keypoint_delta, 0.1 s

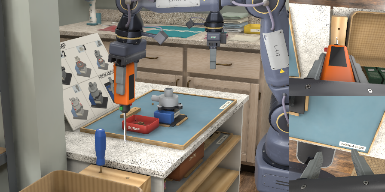R 247 365 1717, 0 100 0, 16 0 99, 56. L -50 314 1196, -8 100 5, -47 1 -88, 42. Base. Camera 546, 0 27 96, 100 1 0

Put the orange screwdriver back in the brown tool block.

R500500500500500500500500500 L500545493502499507492500490 B500500500
